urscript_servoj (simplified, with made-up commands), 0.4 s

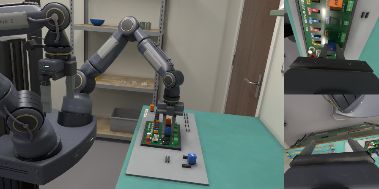R joints -35 -26 -11 116 -23 99 24, 218 -261 283, 0 0 -100, 0 100 0, 110. L joints -3 37 8 95 -31 55 -56, 490 162 57, 0 0 -100, 99 10 0, 26. Torso joints 502. Base. Camera 570 -862 526, -19 93 -30, 97 22 7
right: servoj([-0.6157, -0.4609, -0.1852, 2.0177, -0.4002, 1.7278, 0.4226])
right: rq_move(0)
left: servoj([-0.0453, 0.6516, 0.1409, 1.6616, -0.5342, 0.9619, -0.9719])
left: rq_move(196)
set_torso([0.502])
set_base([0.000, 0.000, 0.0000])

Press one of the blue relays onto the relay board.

right: servoj([-0.6160, -0.4586, -0.1844, 2.0124, -0.3994, 1.7314, 0.4224])
left: servoj([-0.0398, 0.6697, 0.1343, 1.6713, -0.5407, 0.9350, -0.9687])
left: rq_move(255)
set_torso([0.500])
set_base([0.000, 0.000, -0.0002])
